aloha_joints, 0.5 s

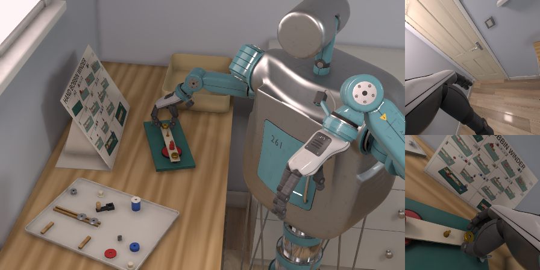R joints -46 11 68 105 52 -52 -3, 43 -641 53, 0 0 -100, 59 -81 0, 30, tips 15 24 124, 24 69 125, 7 69 125. L joints 106 56 -52 116 84 -111 54, 426 266 504, 0 0 -100, -100 0 0, 96, tips 15 12 123, 21 -106 124, 4 -106 125. Torso joints 344. Base. Camera 1133 766 1188, -56 -62 -55, -76 65 5
[1.858, 0.970, -0.900, 2.019, 1.458, -1.933, 0.944, 1.00, 0.015, 0.012, 0.123, 0.021, -0.106, 0.124, 0.004, -0.106, 0.125, -0.801, 0.184, 1.185, 1.834, 0.908, -0.904, -0.048, 0.31, 0.015, 0.024, 0.124, 0.024, 0.069, 0.125, 0.007, 0.069, 0.125, 0.344, 0.000, 0.000, 0.000]

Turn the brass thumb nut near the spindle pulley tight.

[1.860, 0.969, -0.899, 2.018, 1.458, -1.934, 0.944, 1.00, 0.015, 0.012, 0.123, 0.021, -0.106, 0.124, 0.004, -0.106, 0.125, -0.277, 0.113, 1.220, 1.957, -0.124, -1.534, 0.943, 0.25, 0.015, 0.029, 0.124, 0.024, 0.064, 0.125, 0.007, 0.064, 0.125, 0.343, 0.000, 0.000, 0.000]
